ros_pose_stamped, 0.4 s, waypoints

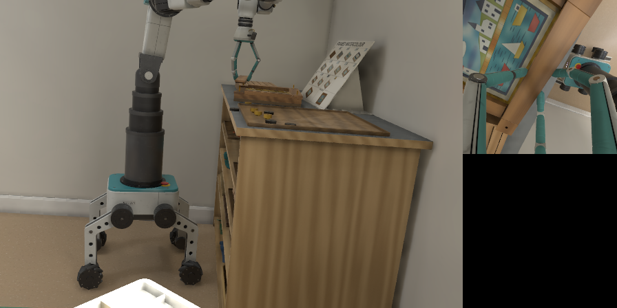R 373 -101 881, 0 0 -100, -95 30 0, 47, tips 0 -31 200, 24 16 200, -25 16 200. Base. Camera -105 -1950 1016, 24 94 -23, 97 -22 8
pose: {position: {x: 0.3725, y: -0.1013, z: 0.8807}, orientation: {x: -0.592, y: 0.806, z: 0.001, w: 0.000}}
gripper: {position: 0.0475}
thumb: {thumb_x: 0.0000, thumb_y: -0.0310, thumb_z: 0.2002}
index: {index_x: 0.0245, index_y: 0.0163, index_z: 0.1998}
middle: {middle_x: -0.0251, middle_y: 0.0163, middle_z: 0.2002}
base: {forward: 0.0000, left: 0.0000, turn_left: 0.000}

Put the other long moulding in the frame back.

pose: {position: {x: 0.3726, y: -0.1009, z: 0.8757}, orientation: {x: -0.592, y: 0.806, z: 0.001, w: 0.001}}
gripper: {position: 0.0325}
thumb: {thumb_x: 0.0000, thumb_y: -0.0112, thumb_z: 0.1953}
index: {index_x: 0.0177, index_y: 0.0029, index_z: 0.1968}
middle: {middle_x: -0.0175, middle_y: 0.0028, middle_z: 0.1972}
base: {forward: 0.0000, left: 0.0006, turn_left: 0.000}
